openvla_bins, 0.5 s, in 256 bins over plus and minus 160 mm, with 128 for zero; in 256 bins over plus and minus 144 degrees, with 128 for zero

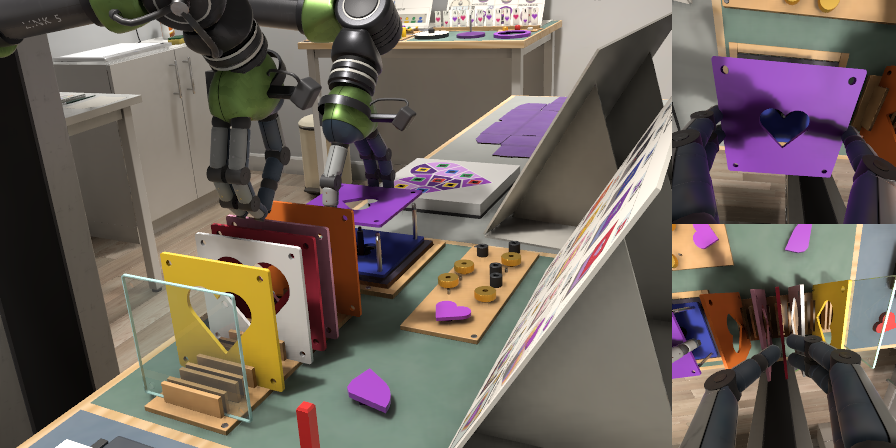R -81 -23 769, 5 95 30, -49 28 -82, 6, tips 0 -12 145, 12 11 146, -12 11 146. L 28 -29 983, 9 93 37, -49 36 -79, 125, tips 0 72 145, 12 -70 146, -12 -70 146. Base. Camera 414, -8 -93 -36

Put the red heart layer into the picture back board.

130 149 136 128 128 128 13 128 128 128 128 128 128 128 128 128 129 147 135 128 128 128 223 128 128 128 128 128 128 128 128 128 128 128 128
